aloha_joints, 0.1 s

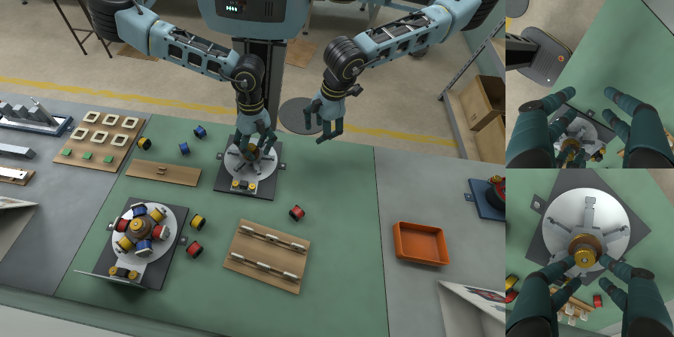R joints 93 7 -106 95 80 -67 -36, 430 80 82, 18 13 -98, -60 80 -1, 30, tips 18 -26 132, 19 21 131, -19 21 131, -19 -21 131. L joints 107 72 -116 133 87 -79 -84, 355 246 115, 0 0 -100, 82 58 0, 38, tips 19 27 131, 19 -27 131, -19 -27 131, -19 27 131. Torso joints 686. Base. Camera 839 146 647, -52 -10 -85, -19 98 0
[1.873, 1.257, -2.025, 2.328, 1.517, -1.386, -1.470, 0.34, 0.019, 0.027, 0.131, 0.019, -0.027, 0.131, -0.019, -0.027, 0.131, -0.019, 0.027, 0.131, 1.622, 0.121, -1.847, 1.661, 1.403, -1.164, -0.626, 0.27, 0.018, -0.026, 0.132, 0.019, 0.021, 0.131, -0.019, 0.021, 0.131, -0.019, -0.021, 0.131, 0.686, 0.000, 0.000, 0.000]

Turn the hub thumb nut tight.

[1.871, 1.260, -2.027, 2.326, 1.515, -1.383, -1.476, 0.34, 0.019, 0.027, 0.132, 0.019, -0.027, 0.131, -0.019, -0.027, 0.131, -0.019, 0.027, 0.131, 1.643, 0.215, -1.871, 1.783, 1.388, -1.149, -0.597, 0.23, 0.019, -0.021, 0.131, 0.019, 0.021, 0.131, -0.019, 0.021, 0.131, -0.019, -0.021, 0.131, 0.687, 0.000, 0.000, 0.000]
